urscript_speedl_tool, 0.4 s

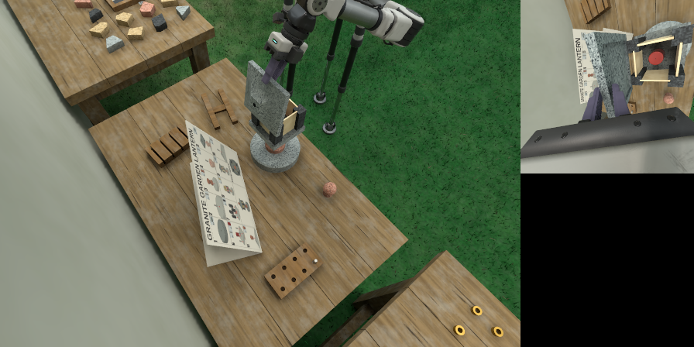R 25 612 617, -44 84 -31, 66 54 52, 19. Base. Camera 1042, 0 89 46, 100 0 0

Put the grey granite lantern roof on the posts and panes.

speedl(in_tool([0.000, 0.089, -0.023, 0.55, -0.01, 0.01]), a=5)
rq_move(255)
set_base([0.000, 0.000, 0.000])
